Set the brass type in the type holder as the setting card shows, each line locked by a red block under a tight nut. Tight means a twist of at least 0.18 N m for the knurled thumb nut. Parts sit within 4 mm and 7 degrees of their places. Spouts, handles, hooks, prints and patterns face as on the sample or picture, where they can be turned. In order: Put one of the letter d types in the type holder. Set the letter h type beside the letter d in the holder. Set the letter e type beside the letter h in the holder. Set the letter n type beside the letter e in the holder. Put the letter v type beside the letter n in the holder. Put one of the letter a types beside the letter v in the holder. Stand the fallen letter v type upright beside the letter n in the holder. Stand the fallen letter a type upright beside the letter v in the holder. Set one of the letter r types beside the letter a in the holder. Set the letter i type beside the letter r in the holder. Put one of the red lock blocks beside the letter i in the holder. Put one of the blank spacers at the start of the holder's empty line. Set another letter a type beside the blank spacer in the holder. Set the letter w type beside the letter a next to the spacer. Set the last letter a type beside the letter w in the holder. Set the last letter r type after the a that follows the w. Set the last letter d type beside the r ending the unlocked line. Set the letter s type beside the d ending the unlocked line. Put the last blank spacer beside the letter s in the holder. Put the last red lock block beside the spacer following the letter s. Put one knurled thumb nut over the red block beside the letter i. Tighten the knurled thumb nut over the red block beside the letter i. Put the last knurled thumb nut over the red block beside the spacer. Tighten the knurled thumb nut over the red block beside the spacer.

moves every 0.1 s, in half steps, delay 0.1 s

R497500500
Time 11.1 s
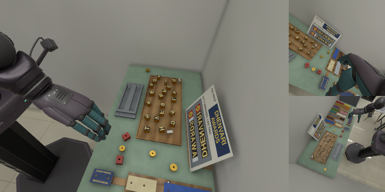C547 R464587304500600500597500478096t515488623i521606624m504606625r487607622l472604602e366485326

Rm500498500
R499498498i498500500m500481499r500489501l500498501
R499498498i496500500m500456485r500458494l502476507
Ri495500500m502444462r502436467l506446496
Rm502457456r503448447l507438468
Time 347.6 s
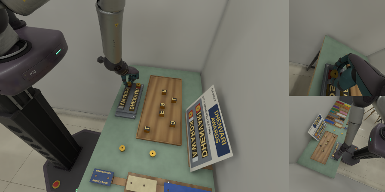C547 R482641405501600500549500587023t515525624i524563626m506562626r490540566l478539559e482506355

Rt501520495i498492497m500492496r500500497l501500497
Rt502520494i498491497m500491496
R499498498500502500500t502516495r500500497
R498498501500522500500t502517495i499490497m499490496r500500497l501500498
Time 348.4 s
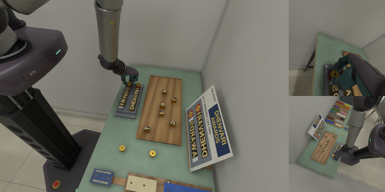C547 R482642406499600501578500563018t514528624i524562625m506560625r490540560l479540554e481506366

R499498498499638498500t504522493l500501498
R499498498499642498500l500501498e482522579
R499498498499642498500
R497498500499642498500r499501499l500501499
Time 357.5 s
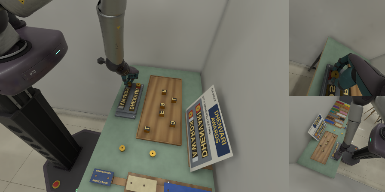C547 R482641406500600500546500589021t514526625i524561625m506563625r491540560l479540554e483506353

R497498500500484500500t500495500i500509500m500508500r500500502l500500502
R496498501500462500500t501499500i500505500m500504500r499500504l500499504
R494500499500446500500t501507500i500496500m500495500r499500505l500499504
R497500497500438500500i500495500m500495500r499500503
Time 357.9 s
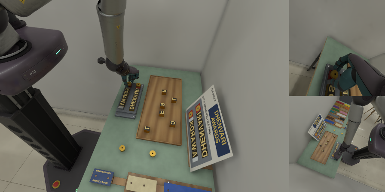C547 R482641406500600500537500593031t514523625i524569626m506569625r491540564l479539557e483508348

R499500496500448500500t500504500i500494500m500494500
Rt500500499i500494500m500494500
R503498497m500499500
Rt500504499i499498499m500499499
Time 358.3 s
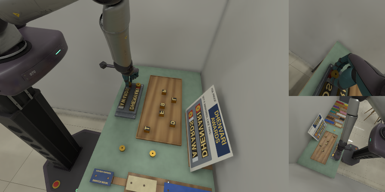C547 R482641406500600500512500599022t515526625i524562626m506562626r490540566l479539559e483514333

Rt501514497i498496498m500496497r500500499l500500499
R499498498500500500500t502522495i498492497m499491496r500500497l501500497
Rt503525492i498488496m499489495
R497498500500504500500r500500497
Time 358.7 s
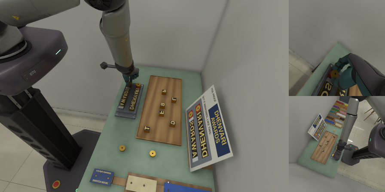C547 R482641405500600500511500599018t515529624i524562626m506562625r490540564l479539557e483514332

R496498501500522500500i498487496r500500497l501501497
R496498501500542500500
R498498501500558500500r500500497
R500498500499560498500t503517495i499491497m500493497l500500499
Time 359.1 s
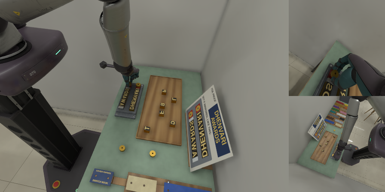C547 R482641406499600500524500597018t513528624i524561626m506561625r490540561l479540554e483508345

R499498498500548497500t502505499i500498499m500498499r500500501l500500501
R499498498500530497500t501499500i500502500m500502500
Rt501498500i500505500m500504500
R499498498499498498500t502496500i500508500m500506500
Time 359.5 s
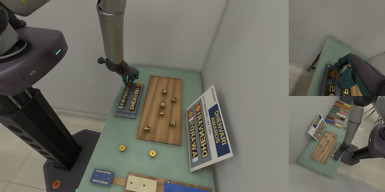C547 R482641406500600500547500588021t513526624i524562625m506562625r490540561l479540555e482506355

R497498500500474500500t502496500i500508500m500507500r500500502l500500502
R497498500500452500500t502502500i500495500m501496501r500500505l500499505
R495500497500440500500t501502500i499495500m501496501
R499498496500440500500t500502500
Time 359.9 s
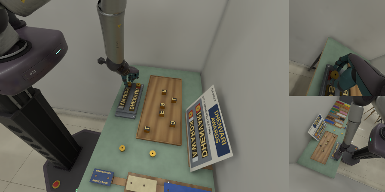C547 R482641406500600500534500594027t515524625i524566626m506565626r490540565l479539558e483508347

R501498494499458498500i500494500m500494500
Ri500495500m500498499
R500498497i500497500
R499500498500498500500t501510498i499496498m499495497r500501499l500500499
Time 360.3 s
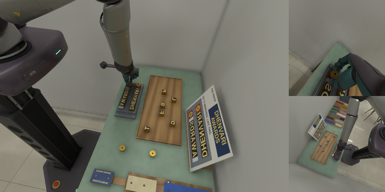C547 R482641406501600500511500599023t515525625i524562626m507562626r490540566l479539560e483512335

Rt501518495i498492496m499491496r500500497l501500497
Rt502524493i498489496m499488495
Rt501517495i498490497m500491497r500500497
R497498500500512500500t501514496i498492497m500492497r500500497l501500497
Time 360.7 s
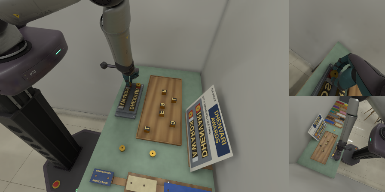C547 R482641406500600500511500599018t515528624i524561625m506561625r490540564l479539557e483513334

R497498500501532502500r500500497
R497498500500548500500r500500497
R499498498500558500500t502513497i499492498m500493497l500500498
R499498496499552498500t502507499i500497500m500497499r500500499l500500499
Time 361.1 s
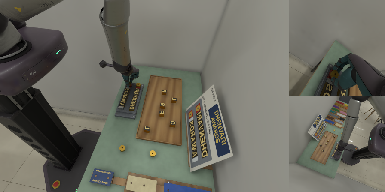C547 R482641406499600500524500597018t513527624i524561625m506561625r491540561l480539555e483509344

R499498496499538498500t501500500i500501500m500501500r500500501l500500501
Rt501498500i500503500m500503500
R497498497499506498500t501496500i500505500m500504500
R497498500500486500500t501495500i500507500m500508500r500500502l500500502
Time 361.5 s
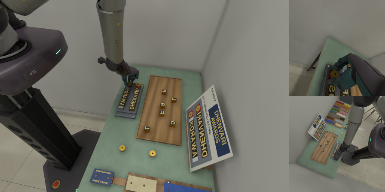C547 R482641405500600500546500589023t514526624i524564625m506563625r491540561l479539555e482505356

R496498501500464500500t501500500i499504500m500504500r500500504l500500503
R497500500500448500500t501506500i499495500m500495500r499501505l500500504
R497500497500440500500t501506500i500495500m500495500
R499498496500450500500t500505500i500494500m500495500
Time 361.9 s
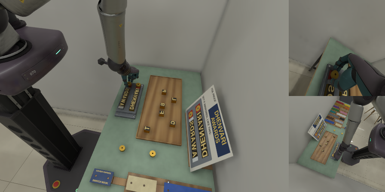C547 R482641406500600499528501596024t515526624i524565626m506565626r490540565l479539559e483508346

R502498496t500499500i500494500m500499500
R503498497
Rt500502499i500499499m500498499
Rt501513497i499496498m500494498r500500498l500500499
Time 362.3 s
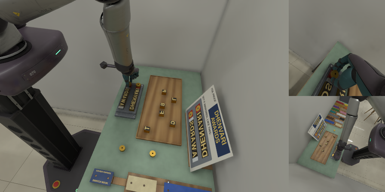C547 R482641406500600499511501599022t515525624i524561626m506563626r490541566l479539560e483512335

Rt502521494i498492497m500491496r500500497l501500497
R499498498502504499500t502521494i498491497m499490496
R497498500502520499500t501521494i498490497r500500497
R498498501500538500500t502522493i498489496m499489495r500500497l501500497
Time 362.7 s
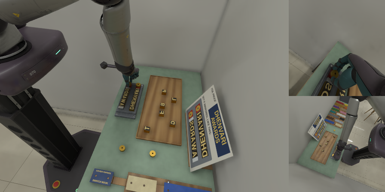C547 R482641405500600500512500599018t516529624i524561625m506562625r490540564l479539557e483511337

R498498501500552500500
R500498500499558498500r500500497
R502498499500560497500r500501497l500500498
R502498499500560497500
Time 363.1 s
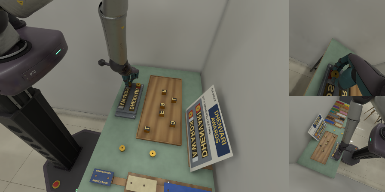C547 R482641406499600500539500592018t513528624i524560625m506562625r490540560l479539554e482506355

R500498497499562498500
R500498497499562498500t506523492r500501498l500501498
R500498497499562498500
R500498497499558498500t508523493r500501498
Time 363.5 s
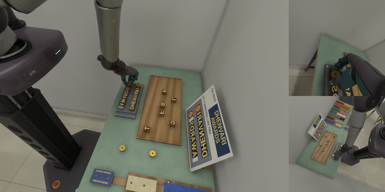C547 R482641406500600500567500574017t511529624i524560625m506562625r490541558l479540552e480505367

R500498497500548497500
R500498497500536500500t510522493r499501499l500501500
R500498497500526500500
R500498497500522500500
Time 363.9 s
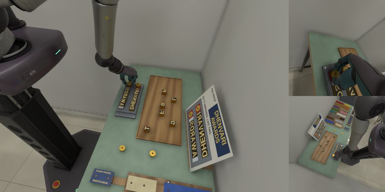C547 R482641406500600500584500555017t511529624i524559625m506562625r490542556l478541551e479505373

R500498497500522500500
R500498497500522500500t511522492r500501499l500501499e498504510
R500498497500522500500
R500498497502522499500
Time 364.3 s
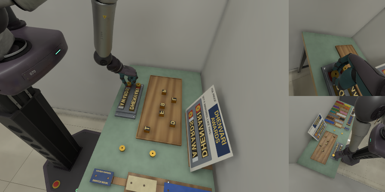C547 R482641406500600500589500545017t511529624i524559625m506562625r490543556l478542551e478506375

R500498497502522499500
R500498497500522500500t512522493
R500498497500522500500
R500498497500522500500
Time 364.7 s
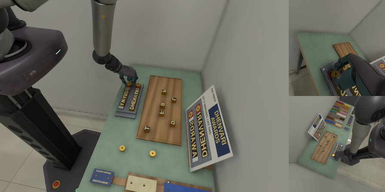C547 R482641406500600500594500535017t512529624i524559625m506563625r490543556l478542550e478506377

R499498498500496500500
hold
hold
hold
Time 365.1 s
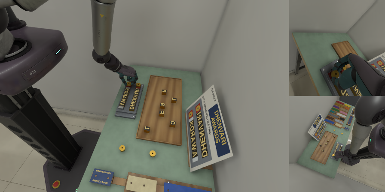C547 R482641406500600500594500535017t514529624i524559625m506563625r490543556l478542550e478506377

hold
R500498497502496499500t507514496i498494498m500493497
R501496494500492497500t501502500i500499500m500499500
Rt500498500i500502500m500502500
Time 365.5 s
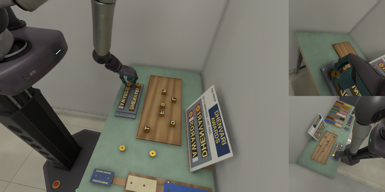C547 R482641406500600500593500537018t514529624i524560625m506563625r490543556l478542550e478506376

R499494496t500499500i500501500m500501500
R500486497t500498500i500502500m500503500
R497470500t500497500i500505500m500505500
R495442504501498502500t501484500i501517500m500516500r500499502l500499501
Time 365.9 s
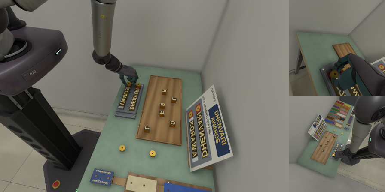C547 R483640405501600500592499539023t514526624i525563625m506565625r490543556l478542550e478504376

R492416509501494502500t501483500i499522500m500518500r500498506l501498505
R488392520500486500500t501487500i499516500r500498505l501497505
R484380528500480500500r500498507l501498506
R481384534500476500500m501502500
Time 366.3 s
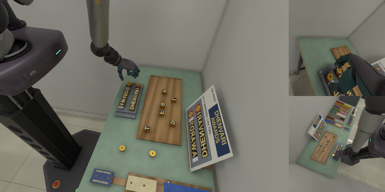C547 R482627407501600500590499543058t515510624i524583626m506583625r490541561l478539555e470488374

R482400532500478500500r500499504l501500503
R486426524500482500500
R489452519500488500500l500500502
R493482511r500500501l500500501
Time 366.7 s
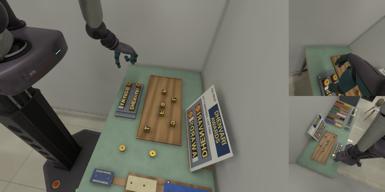C547 R479611412501600500584499554060t515509624i524584626m507584625r490540565l479539559e460474372

R494502505
R496510501500498500500
hold
hold
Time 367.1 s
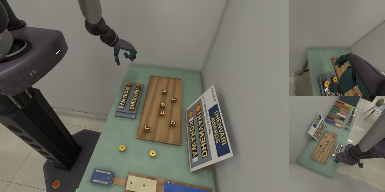C547 R479611414501600500583499556060t515509624i524584626m507584625r490540566l478539559e460475372

hold
hold
hold
hold
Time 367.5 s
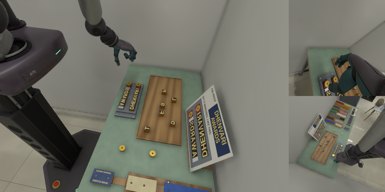C547 R479611414501600500583499556060t515509624i524584626m507584625r490540566l478539559e460475372

hold
hold
hold
hold
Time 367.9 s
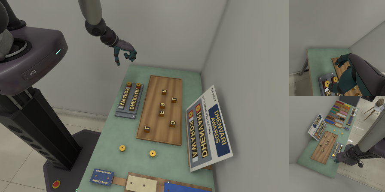C547 R479611414501600500583499556060t515509624i524584626m507584625r490540566l478539559e460475372

done
